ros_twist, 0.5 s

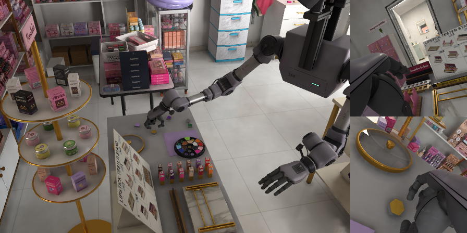R 530 -585 24, 0 0 -100, 81 -58 0, 22, tips 15 21 108, 23 72 110, 5 43 74, -11 40 66, -27 37 60. L 570 188 222, 43 -34 -84, -86 13 -49, 96, tips 15 12 123, 26 -105 124, 5 -106 125, -16 -106 122, -40 -102 103. Base. Camera 1370 534 1102, -54 -61 -58, -75 66 0

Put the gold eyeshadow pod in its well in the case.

right_twist: {linear: {x: 0.026, y: 0.012, z: -0.032}, angular: {x: 0.00, y: 0.00, z: 0.00}}
right_gripper: {position: 0.021}
right_thumb: {thumb_x: 0.000, thumb_y: 0.000, thumb_z: 0.000}
right_index: {index_x: 0.000, index_y: 0.000, index_z: 0.000}
right_middle: {middle_x: 0.000, middle_y: 0.000, middle_z: 0.000}
right_ring: {ring_x: 0.000, ring_y: 0.000, ring_z: 0.000}
right_little: {little_x: 0.000, little_y: 0.000, little_z: 0.000}
left_twist: {linear: {x: 0.000, y: 0.000, z: 0.000}, angular: {x: 0.00, y: 0.00, z: 0.00}}
left_gripper: {position: 0.096}
left_thumb: {thumb_x: 0.000, thumb_y: 0.000, thumb_z: 0.000}
left_index: {index_x: 0.000, index_y: 0.000, index_z: 0.000}
left_middle: {middle_x: 0.000, middle_y: 0.000, middle_z: 0.000}
left_ring: {ring_x: 0.000, ring_y: 0.000, ring_z: 0.000}
left_little: {little_x: 0.000, little_y: 0.000, little_z: 0.000}
cmd_vel: {linear: {x: 0.000, y: 0.000}, angular: {z: 0.000}}
